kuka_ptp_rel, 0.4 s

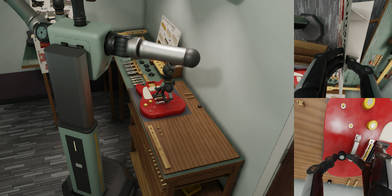R joints 70 91 -102 125 -62 -17 66, 302 -430 108, 2 1 -100, 59 80 2, 18, tips 0 -22 144, 23 85 142, 0 14 146, -23 84 143. L joints 158 62 -147 118 -84 22 -3, 434 413 401, 5 5 -100, 72 69 8, 0, tips 0 9 144, 23 -6 146, 0 -6 146, -23 -6 146. Torso joints 865. Base. Camera -1059 -747 1122, 77 26 -59, 33 -94 2

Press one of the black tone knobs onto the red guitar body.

R: PTP_REL {A1 -3.83, A2 -4.37, A3 -1.54, A4 6.62, A5 1.48, A6 -7.25, A7 7.54}
R: GRIP(3.5)
L: PTP_REL {A1 0.02, A2 0.00, A3 0.02, A4 0.05, A5 -0.01, A6 0.00, A7 0.05}
